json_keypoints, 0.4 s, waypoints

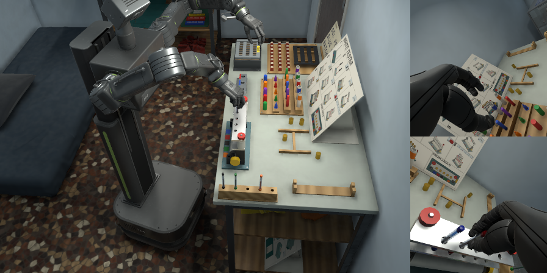R 459 62 202, 6 -1 -100, 100 -7 6, 4, tips 13 32 106, 20 47 106, 6 50 106, -9 34 51, -18 34 46. L 439 375 293, 31 -15 -94, -85 40 -34, 41, tips 12 -13 104, 20 -66 105, 5 -66 105, -8 -34 55, -18 -33 50. Base. Camera 831 -978 1190, -31 62 -72, 92 38 -7
{"right": {"points": [451.7, 63.2, 321.5, 447.3, 62.5, 201.0, 471.3, 60.9, 202.5], "thumb": [12.8, 31.7, 105.6], "index": [20.0, 46.7, 106.0], "middle": [5.9, 50.3, 106.4], "ring": [-8.7, 34.3, 51.0], "little": [-18.1, 33.8, 46.2]}, "left": {"points": [401.8, 392.9, 405.4, 412.9, 387.5, 282.2, 464.7, 363.4, 302.9], "thumb": [12.2, -12.8, 104.3], "index": [20.0, -66.1, 105.1], "middle": [5.2, -66.2, 105.0], "ring": [-8.1, -33.8, 55.5], "little": [-18.0, -33.1, 50.3]}, "base": [0.0, 0.0, 0.000]}

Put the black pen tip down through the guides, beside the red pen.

{"right": {"points": [459.3, 16.0, 348.8, 444.5, 14.5, 227.6, 489.4, 15.6, 230.5], "thumb": [12.8, 20.8, 104.6], "index": [19.7, 57.9, 105.9], "middle": [5.9, 59.4, 105.1], "ring": [-8.7, 34.3, 54.3], "little": [-18.1, 32.8, 48.2]}, "left": {"points": [401.4, 392.8, 405.5, 412.6, 387.4, 282.4, 464.3, 363.3, 303.1], "thumb": [11.7, -12.4, 104.5], "index": [20.7, -66.5, 105.2], "middle": [5.2, -66.1, 105.0], "ring": [-8.1, -33.8, 55.2], "little": [-17.8, -33.2, 50.3]}}
